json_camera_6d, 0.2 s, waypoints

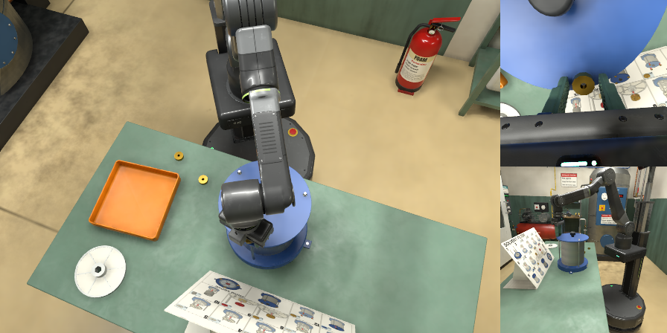R -3 165 958, 6 45 89, 84 45 -29, 41. Base. Camera 1170, -6 -45 -89
{"arm": {"position": [-0.003, 0.165, 0.958], "rotation": [0.531, -0.771, 0.350, 0.845, 0.451, -0.288], "gripper": 0.041}, "base": [0.000, 0.000, 0.000]}

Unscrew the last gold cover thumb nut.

{"arm": {"position": [-0.002, 0.165, 0.958], "rotation": [0.878, -0.449, 0.163, 0.473, 0.772, -0.424], "gripper": 0.041}, "base": [0.000, 0.000, 0.000]}
